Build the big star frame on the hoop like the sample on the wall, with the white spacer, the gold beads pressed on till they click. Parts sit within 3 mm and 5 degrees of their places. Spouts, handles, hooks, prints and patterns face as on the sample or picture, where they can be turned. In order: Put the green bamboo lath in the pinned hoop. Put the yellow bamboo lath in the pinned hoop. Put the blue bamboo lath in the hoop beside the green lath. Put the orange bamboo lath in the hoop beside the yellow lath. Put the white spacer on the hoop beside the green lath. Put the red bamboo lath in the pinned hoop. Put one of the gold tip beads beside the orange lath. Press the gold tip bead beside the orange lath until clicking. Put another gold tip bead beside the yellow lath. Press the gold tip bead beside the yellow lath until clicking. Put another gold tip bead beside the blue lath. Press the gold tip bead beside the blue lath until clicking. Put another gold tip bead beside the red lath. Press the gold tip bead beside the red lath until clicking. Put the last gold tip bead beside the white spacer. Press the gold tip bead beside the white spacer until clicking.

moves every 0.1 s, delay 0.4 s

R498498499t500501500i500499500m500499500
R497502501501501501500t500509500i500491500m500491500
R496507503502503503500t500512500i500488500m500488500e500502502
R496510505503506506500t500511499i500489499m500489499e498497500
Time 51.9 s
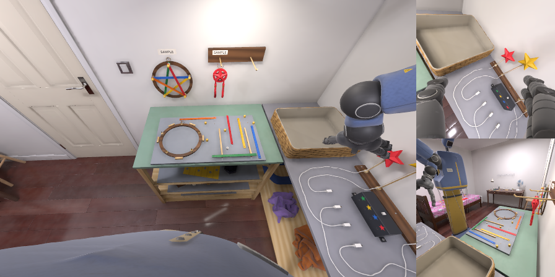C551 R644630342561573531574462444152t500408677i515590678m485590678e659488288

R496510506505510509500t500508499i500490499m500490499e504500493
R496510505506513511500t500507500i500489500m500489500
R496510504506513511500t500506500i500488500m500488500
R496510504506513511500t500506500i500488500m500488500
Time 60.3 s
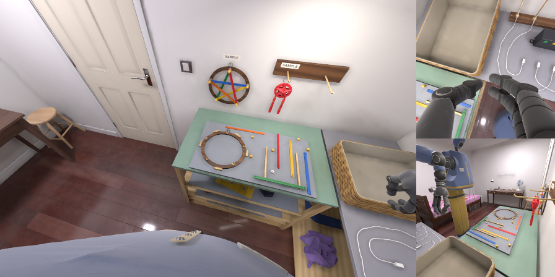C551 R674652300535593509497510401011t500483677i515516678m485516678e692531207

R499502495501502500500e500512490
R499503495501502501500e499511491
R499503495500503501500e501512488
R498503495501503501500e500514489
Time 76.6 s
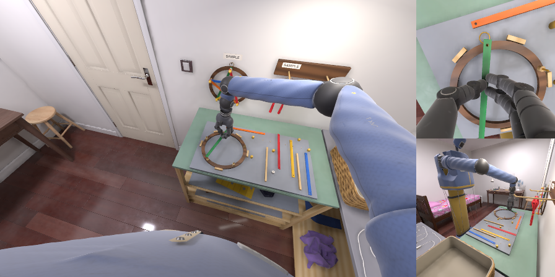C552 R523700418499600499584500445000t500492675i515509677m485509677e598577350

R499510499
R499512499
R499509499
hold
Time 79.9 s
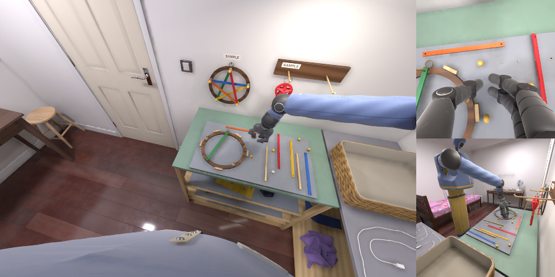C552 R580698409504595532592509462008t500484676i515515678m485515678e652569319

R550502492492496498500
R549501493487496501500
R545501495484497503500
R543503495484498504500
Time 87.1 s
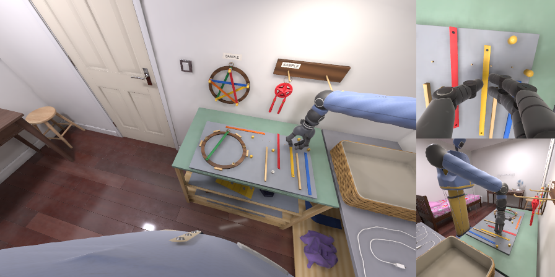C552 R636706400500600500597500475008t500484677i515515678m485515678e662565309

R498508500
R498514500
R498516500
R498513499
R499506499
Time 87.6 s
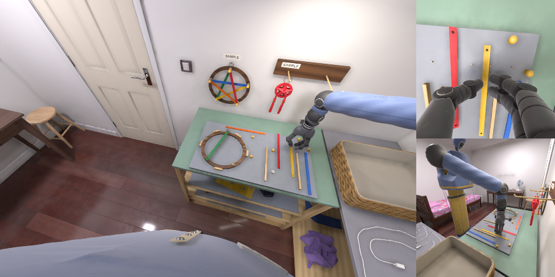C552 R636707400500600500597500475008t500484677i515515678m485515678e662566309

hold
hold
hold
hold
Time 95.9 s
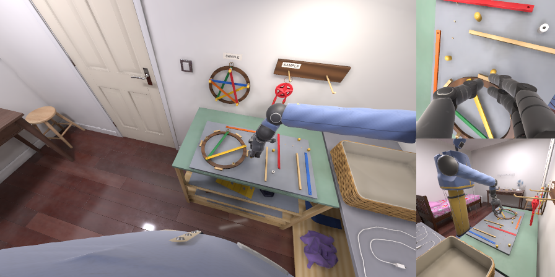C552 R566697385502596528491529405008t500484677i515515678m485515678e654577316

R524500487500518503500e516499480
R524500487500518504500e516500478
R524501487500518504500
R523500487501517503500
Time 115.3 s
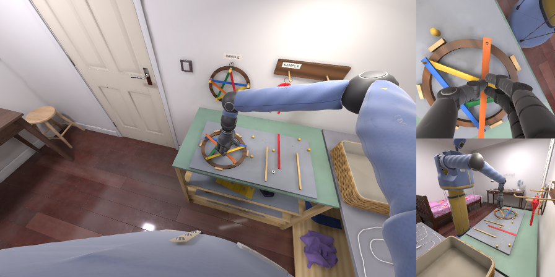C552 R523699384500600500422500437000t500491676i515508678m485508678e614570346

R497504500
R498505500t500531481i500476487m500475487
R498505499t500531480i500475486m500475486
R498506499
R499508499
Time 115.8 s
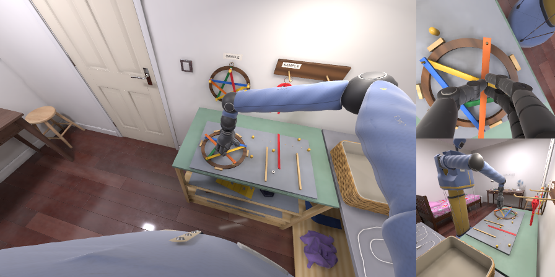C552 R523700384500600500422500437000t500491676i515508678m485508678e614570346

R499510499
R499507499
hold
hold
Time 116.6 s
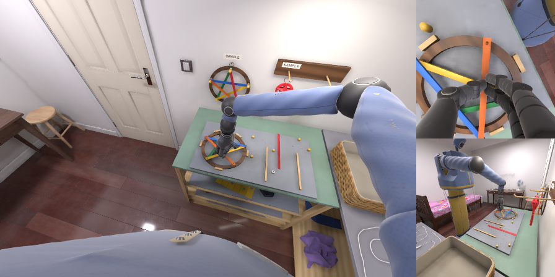C552 R523705384500600500422500437000t500491676i515508678m485508678e613574346

Rt500485502i500515501m500515501
Rt500485503i500514502m500514502
Rt500493501i500506501m500506501
Rt500499500
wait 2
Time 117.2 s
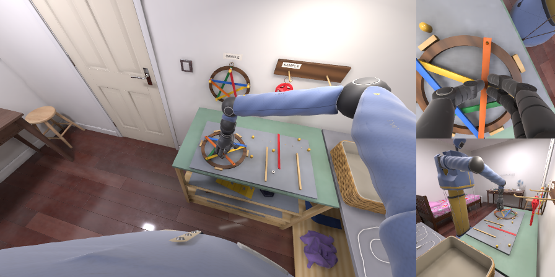C552 R523706384500600500422500437011t500483675i515516677m485516677e613574346

R499497499
R499491499
R501485499501500500500
R512479494504498501500
R525478489508495501500e536482484
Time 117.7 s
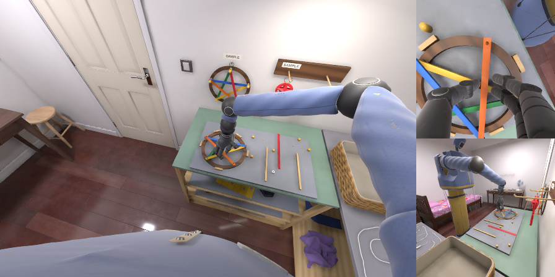C552 R523705384500600500422500437023t500477676i515522678m485522678e613574346

R534483486512492500500
R536490485513489499500
R537495484513488498500
R538497484512487497500
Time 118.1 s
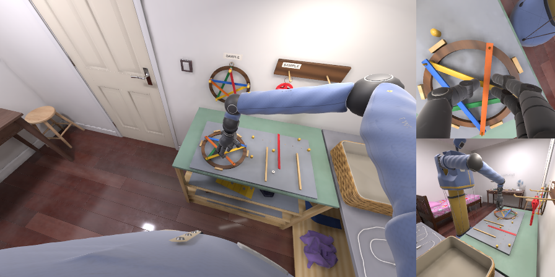C552 R527699383499600505424502436023t500477676i515522678m485522678e618571344

R542501483507485495500e539494470
R547503482503484493500e536490471
R549505482500484492500e535491471
R549505481498484493500e532492469
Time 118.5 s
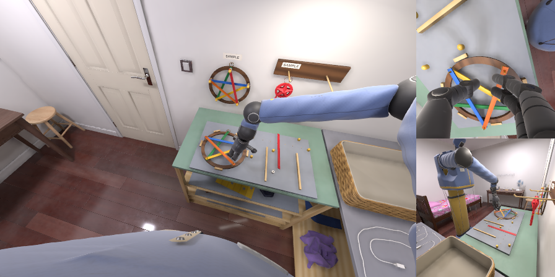C552 R542695377498597524435517426023t500477676i515522678m485522678e636565334

R546504484495485494500e529491472
R542504485492486495500e522491477
R539504487488487497500e516490482
R537503488486488498500e514489486
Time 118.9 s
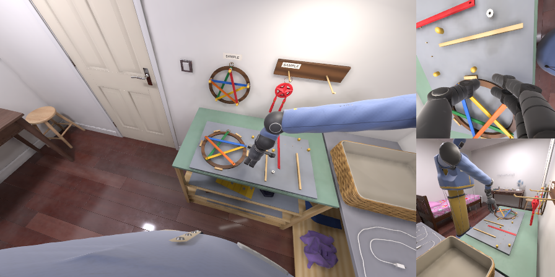C552 R563697370501596528456525414023t500477676i515522678m485522678e651562321

R537505488486490500500
R536508487487493501500
R526509492492496501500
R512511495
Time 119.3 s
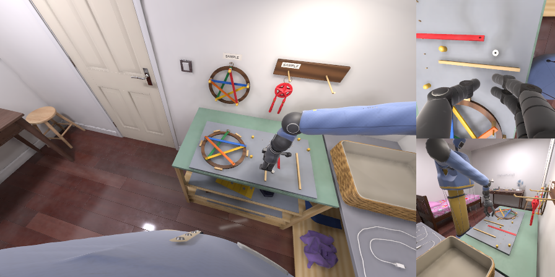C551 R581700364502599515477515404023t500477676i515522678m485522678e661558311

R503507497
R499501499499500499500
hold
R499499500500500500500
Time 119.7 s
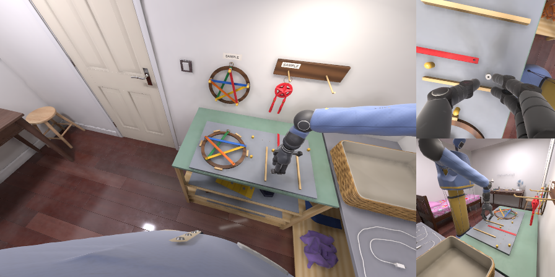C551 R594703359500600501487500401023t500477676i515522678m485522678e665556306

hold
hold
R498503499
R497508499
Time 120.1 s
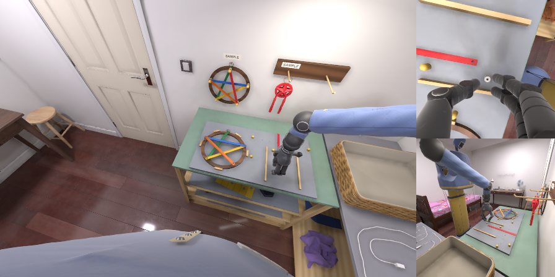C552 R595705359500600499487500401023t500477676i515522678m485522678e665557306

R497512498
R497514498e496509504
R498513499
R499510500
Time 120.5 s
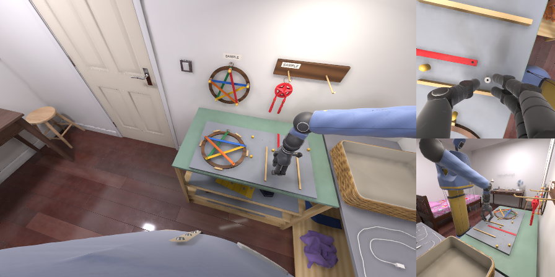C551 R595706359500600500487500401023t500477676i515522678m485522678e665558306

hold
R499500499
hold
hold
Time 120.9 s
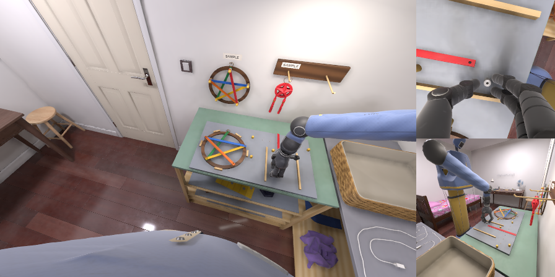C552 R594713359500600499487500401023t500477676i515522678m485522678e664561307

Rt500505500i500495500m500494500
hold
Rt500505500i500495500m500494500
Rt500505500i500494500m500494500
Rt500505500i500495500m500494500
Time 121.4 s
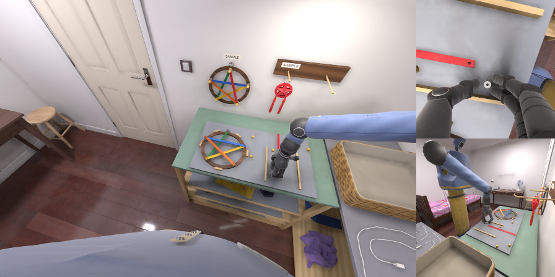C551 R594713359500600500487500401023t500477676i515522678m485522678e664562308

Rt500505500i500494500m500494500
Rt500505500i500494500m500494500
Rt500501500i500499500m500497500
Rt500503498i500497498m500498498
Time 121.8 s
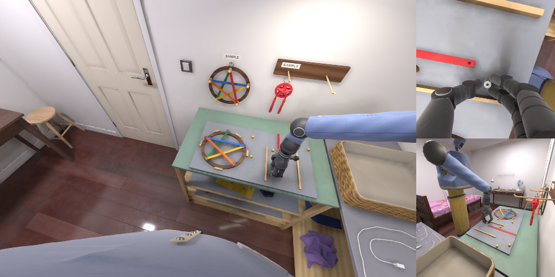C552 R594713359500600500487500401011t500483676i515517678m485516678e664562307

hold
Rt500505498i500495498m500497498
Rm500497500
hold
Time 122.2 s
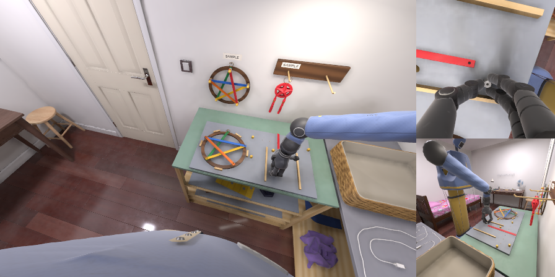C551 R594713359500600500487500401003t500486677i515513679m485510679e664562307

hold
hold
hold
hold
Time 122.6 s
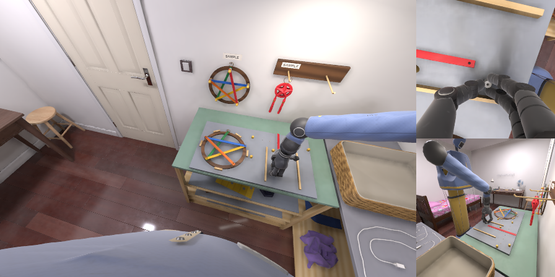C551 R594713359500600500487500401001t500487676i515512678m485510678e664562307

hold
R499495499
R499489499
R497482501501500500500
R495476504502500499500
R488476512505500498500
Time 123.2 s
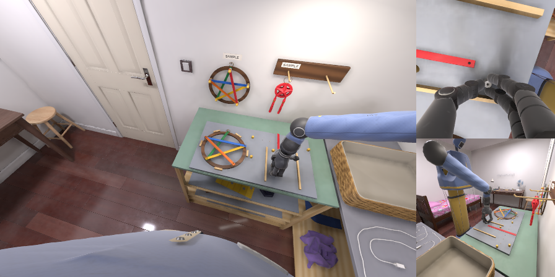C551 R594713359500600500487500401001t500487676i515512678m485509678e664562307

R479480522510500497500e494491510
R472486530514500497500e489498514
R469490534517500498500e487504513
R467492536515500499500
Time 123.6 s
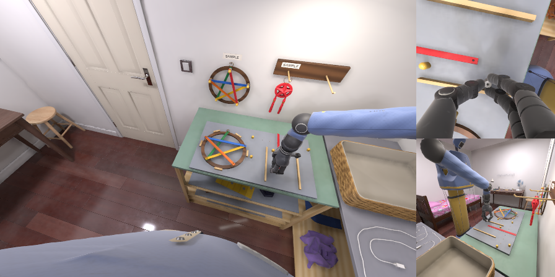C551 R593705360501600502487503401001t500487676i515512678m485509678e665558306

R467492537510500500500
R466493539505499501500
R465493540503499502500e473503525
R465494540e472503526
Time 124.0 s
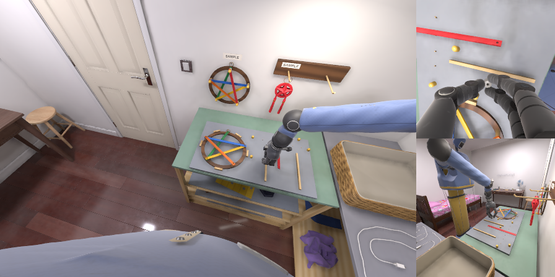C552 R582700374504597523487523404001t500487676i515512678m485509678e660557312

R466495540502500502500e470503525
R466497540502500502500e471507523
R467496540503500502500e471508521
R467496539500500501500
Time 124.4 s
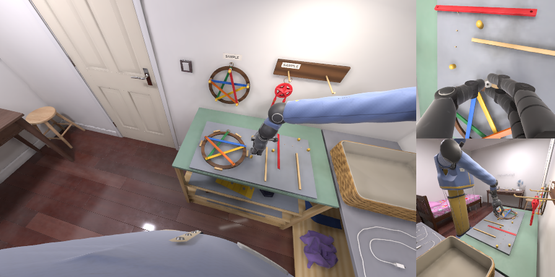C552 R567698392502596529487529405001t500487676i515512678m485509678e650559323

R467496540495500501500
R467497539490499501500
R469497537486500500500
R471497535485500499500
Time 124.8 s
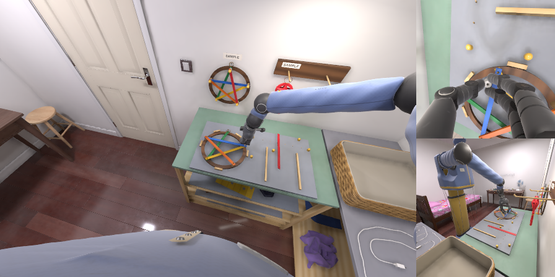C552 R554697409500595531486531406001t500487676i515512678m485509678e636560333

R473498532486500499500
R478501526489500499500
R485504516494500499500
R492507507498500499500
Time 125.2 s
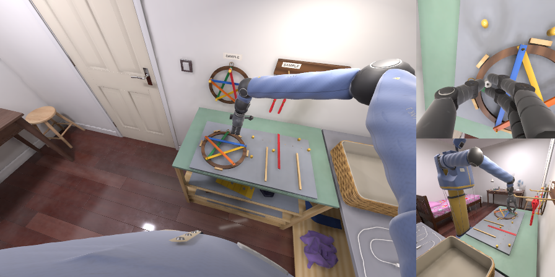C552 R540696426499599514486514402001t500487676i515512678m485509678e615561346

hold
hold
hold
hold
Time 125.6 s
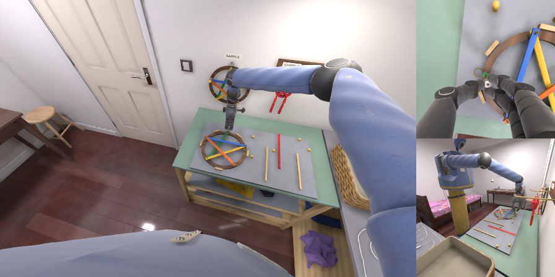C552 R533698435500600500487500401001t500487676i515512678m485509678e592565354

R499501501
R500503501499500500500
R501505500
R500506500
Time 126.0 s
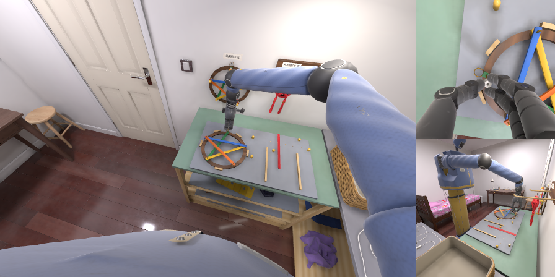C552 R533699435500600500487500401001t500487676i515512678m485509678e590566354

R499509499e492508501
R498513499e491510500
R498515499e490512500
R499513499
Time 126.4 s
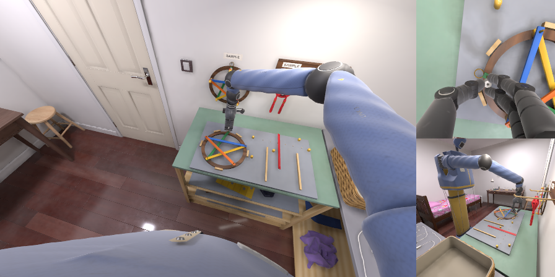C552 R533701436500600499487499401001t500487676i515512678m485509678e589567355

R499508499
R499502499
hold
hold
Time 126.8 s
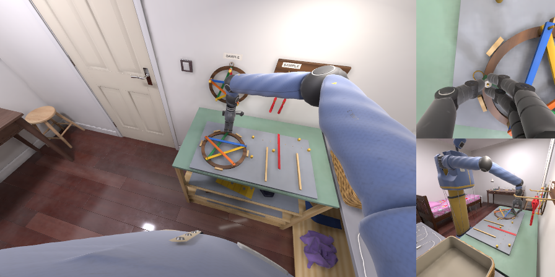C552 R533707436500600499487499401001t500487676i515512678m485509678e586571355

Rt500503499i500497499m500499499
Rt500501500i500499500m500499500
Rt500499500i500501500m500501500
Rt500498500i500502500m500502500
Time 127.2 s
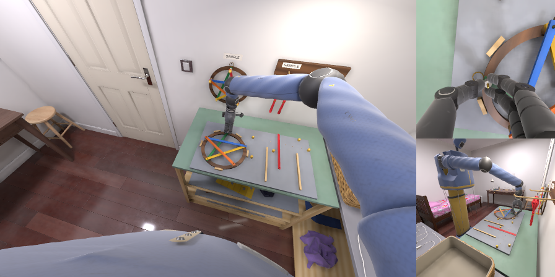C552 R533709436500600499487499401001t500487676i515512678m485509678e586572355

Rt500498500i500502500m500503500
hold
hold
hold
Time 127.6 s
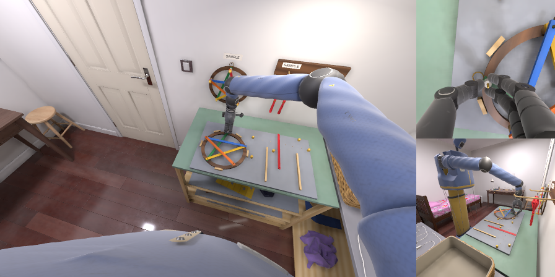C552 R533709436500600499487499401003t500486677i515514679m485509678e586572355

R499497499i500501499m500501500
R499492499
R500484499
R502474497502501500500
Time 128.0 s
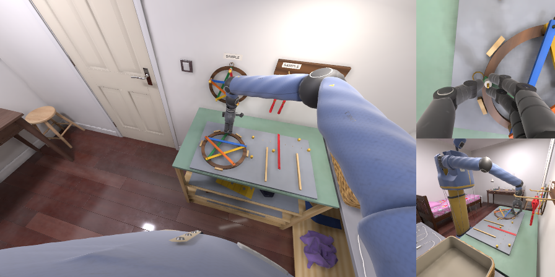C552 R533709436500600499487499401006t500485677i515515679m485511678e586572355

R505469495503503500500
R515477489507506501500
R524489483511509501500
R527497480513512502500t500501500
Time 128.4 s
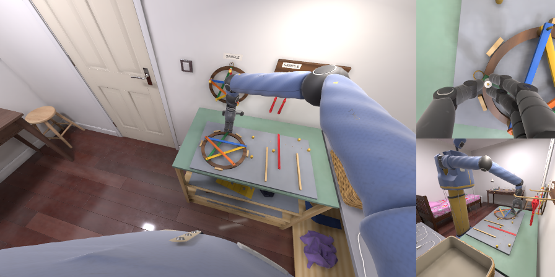C552 R533704436500600500487500401007t500485677i515516678m485512678e587570354

R524499482512513503500
R522501483511514503500
R519501484510515503500e538507479
R520500484508515504500
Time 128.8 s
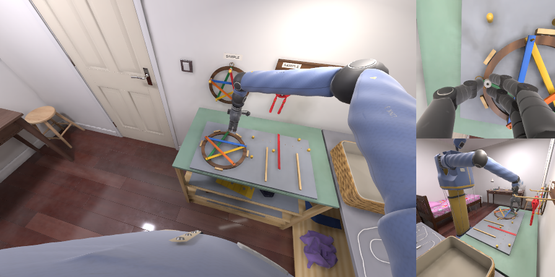C552 R541696431500599513476512404007t500485677i515516678m485512678e605564350

R523500484506516504500
R525500484504517504500
R525501483501517505500
R525501483500517505500
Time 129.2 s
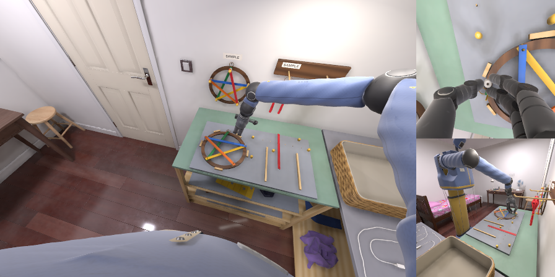C552 R550696425500596529455525414006t500485677i515516678m485512678e625565340

R524501483500517504500e521505483
R525500484500518504500
R525500484499518505500
R525501483499517505500
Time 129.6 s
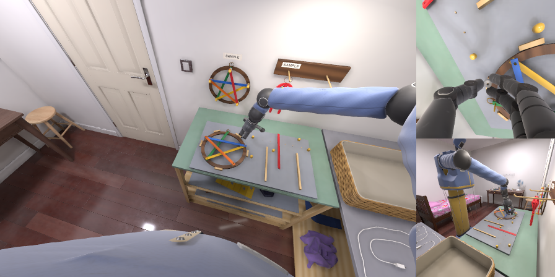C552 R562697418501594533434525430006t500485677i515516678m485512678e638569332

R524501483500517504500
R524501483500518504500
R525501484500518504500e518504481
R524501484500517504500e518502481
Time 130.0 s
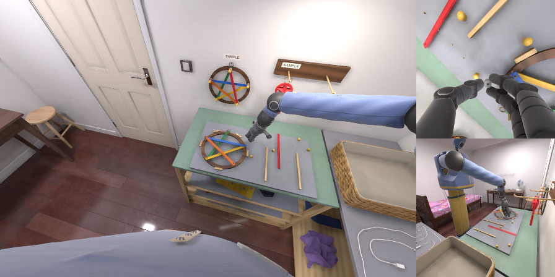C552 R573698411503595532416519450006t500485677i515516678m485512678e647571324

R524501484500517505500
R524501484499516507500
R522500485497514509500
R520500487495512511500
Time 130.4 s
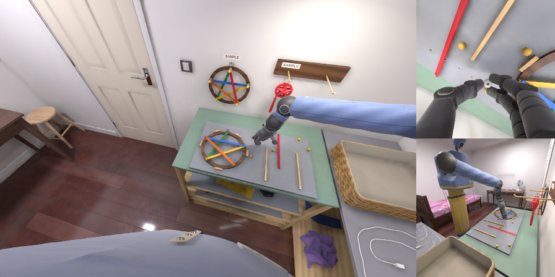C552 R584699404505595531404513474006t500485677i515516678m485512678e655573315

R519500489494511513500
R519501489494510514500
R518500489493510514500
R519500488493509514500e513502479
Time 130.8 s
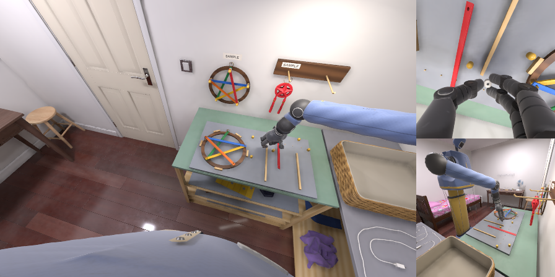C552 R594699398500596527400501496006t500485677i515516678m485512678e664575305

R521501488492507515500
R523503486492505515500
R524506485493504514500
R518509489495503510500
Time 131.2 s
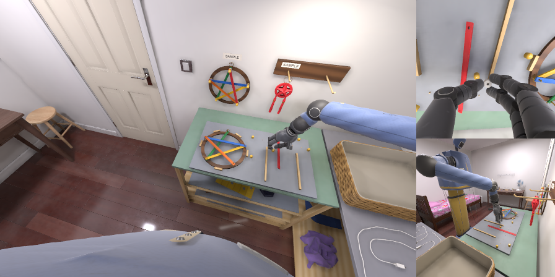C551 R602700393484597519403482513006t500485677i515516678m485512678e671577294

R509511494
R502506498499500501500
hold
hold
